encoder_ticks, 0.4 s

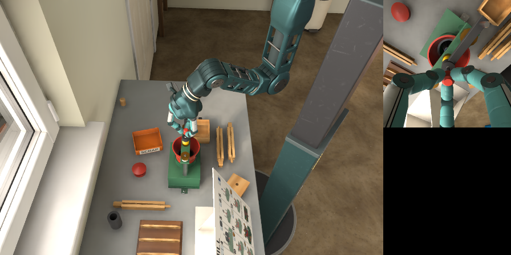R joints -69 -8 132 -15 -86 -157, 209 262 246, -2 3 -100, -73 -68 0, 11, tips 0 -12 152, 12 7 151, -13 8 152. Torso joints 830. Base. Camera -189 758 1042, 38 -50 -78, -78 -63 3
1266,1954,3546,1876,1072,257,11,0,-12,152,12,7,151,-13,8,152,830,0,0,2048

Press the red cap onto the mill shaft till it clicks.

1267,1948,3533,1876,1091,262,8,-1,8,139,-13,-5,134,13,-9,133,830,0,0,2048
